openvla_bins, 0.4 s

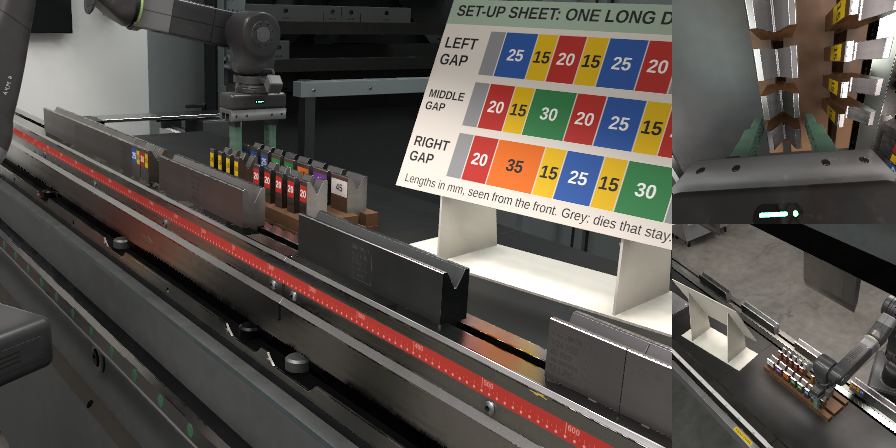R -151 -118 1552, -3 97 25, -83 12 -55, 55. Base. Camera 339, 3 -97 -25

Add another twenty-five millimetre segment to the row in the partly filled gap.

128 133 129 128 128 128 127 128 128 128
